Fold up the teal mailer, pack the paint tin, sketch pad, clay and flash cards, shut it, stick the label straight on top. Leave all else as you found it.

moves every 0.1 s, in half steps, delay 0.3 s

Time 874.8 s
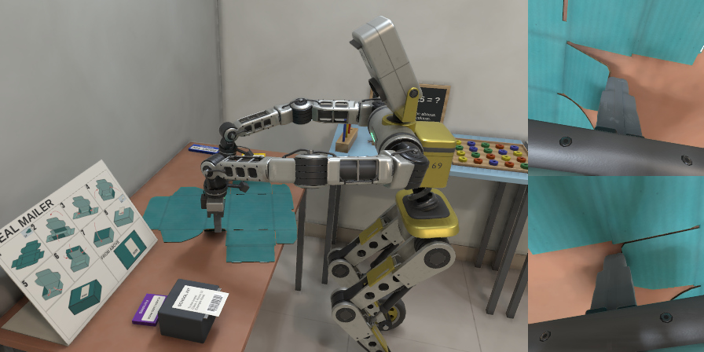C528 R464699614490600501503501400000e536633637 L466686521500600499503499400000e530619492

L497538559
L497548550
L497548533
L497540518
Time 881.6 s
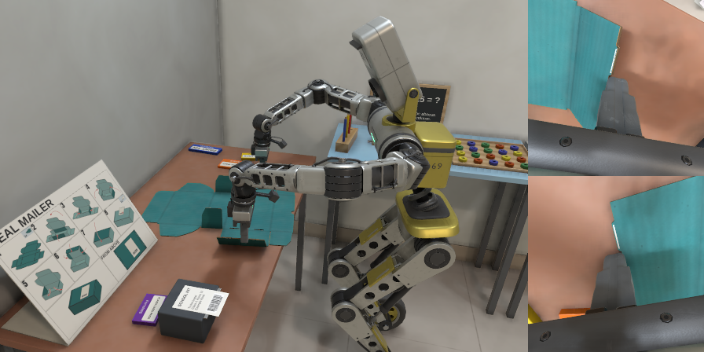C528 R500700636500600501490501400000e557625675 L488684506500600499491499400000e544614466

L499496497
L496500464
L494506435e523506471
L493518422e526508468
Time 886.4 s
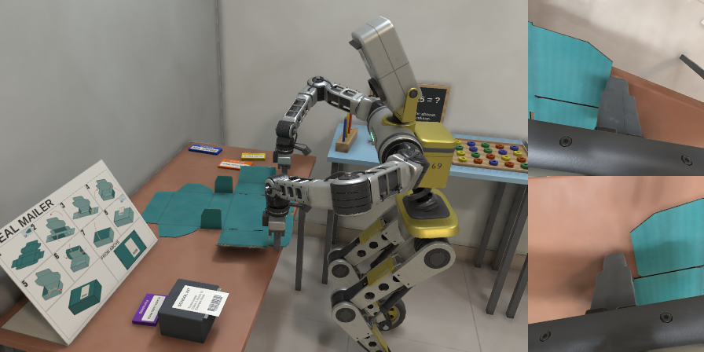C528 R521698614500600500490500400000e556622674 L512700513500600500491500400000e550620458

R498510499
R498516499500498500500 L500502504
R497512490 L501502509
R498502484 L501502513
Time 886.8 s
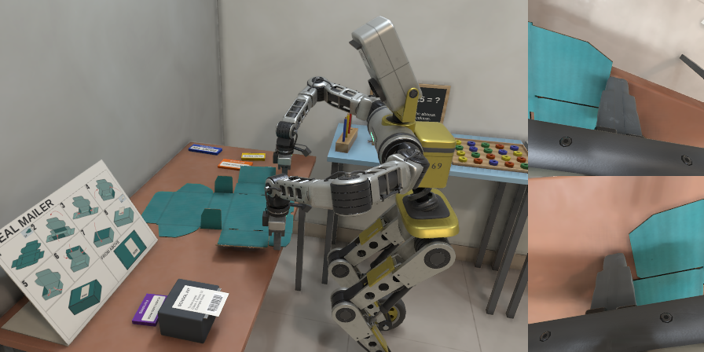C528 R521698614500600500490500400000e556622674 L512700513500600500491500400000e550620458

Re490496487 L500500511
R499502493 L500496506
L499484508
L500468511
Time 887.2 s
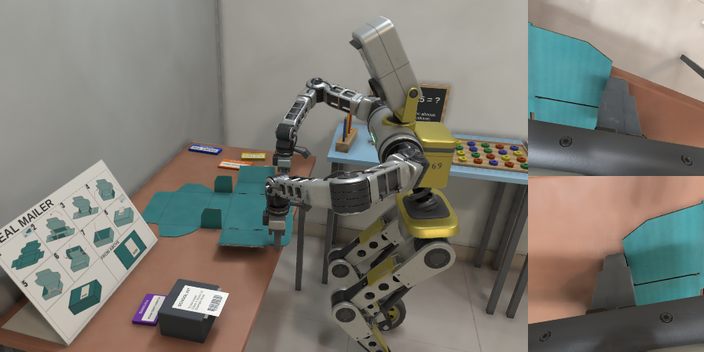C528 R521700613500600501491501400000e554622672 L512700514500600499491499400000e550620458

L501458518
L501454524
L503454536
L503458545
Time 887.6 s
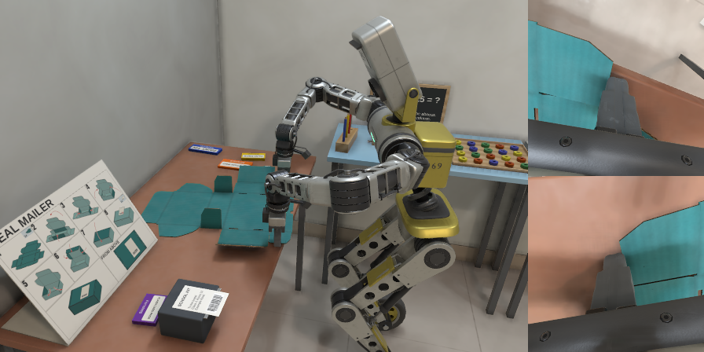C528 R521700613500600501491501400000e554622672 L512696515500600499491499400000e550618458

L503472555
L505490561e472484536
L504508564e467488543
L504518564
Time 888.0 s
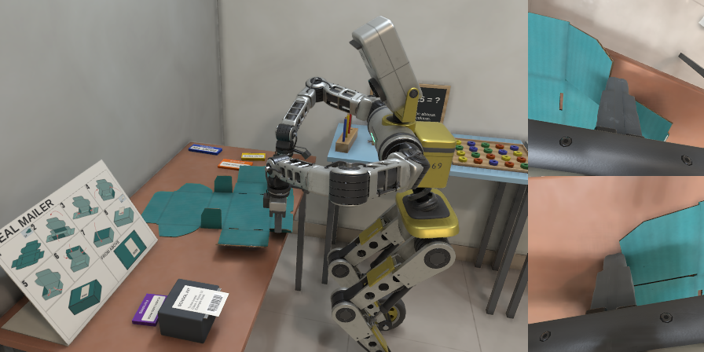C528 R521700613500600501491501400000e554622672 L513686521500600499491499400000e547614462

L503536560
L504548549
L502548533
L501540520
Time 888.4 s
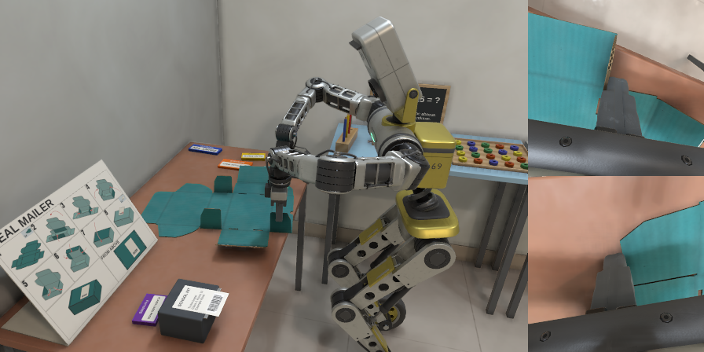C528 R521700612500600501491501400000e554622672 L514688535500600499491499400000e540614473

L501530509
R500502496 L500522504
R499504491
R499504487
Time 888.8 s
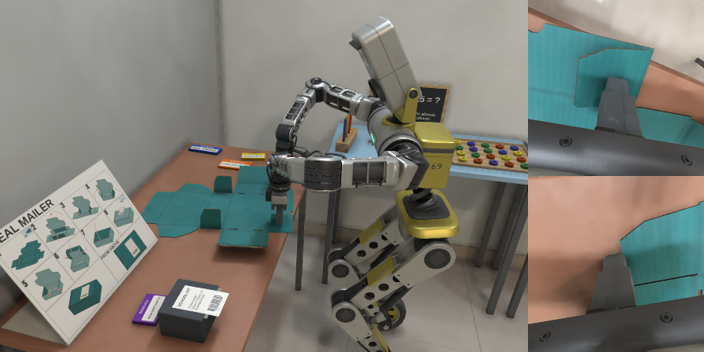C528 R521700612500600500491500400000e554622672 L514697542500600500491500400000e536618478

R499500487
R499496487
R498484484
R499468482
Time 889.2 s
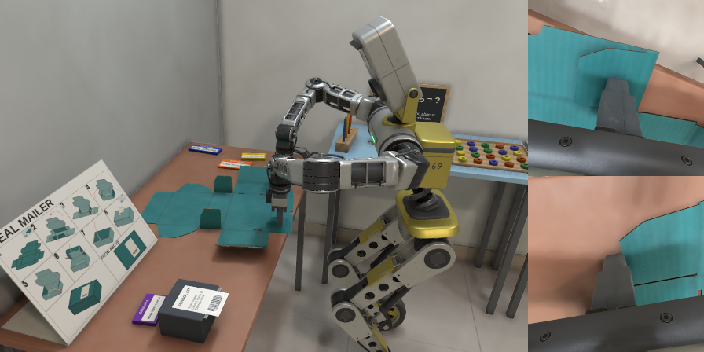C528 R521700612500600502491502400000e554622671 L514698542500600499491499400000e536618478

R497456475
R498452469
R496454457
R495460448e484474472
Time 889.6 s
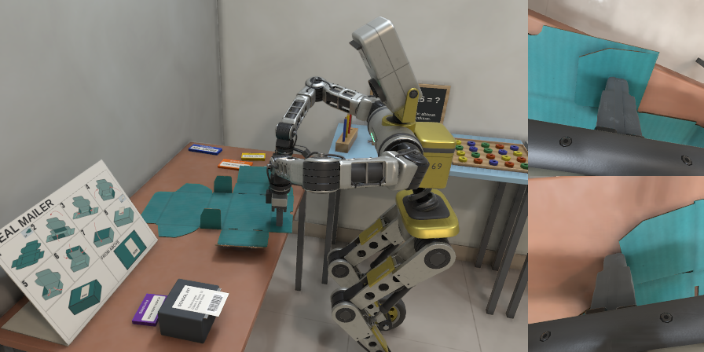C528 R521695611500600502491502400000e554620671 L514698542500600499491499400000e536618478

R495476439
R495494433
R493512432
R493520434
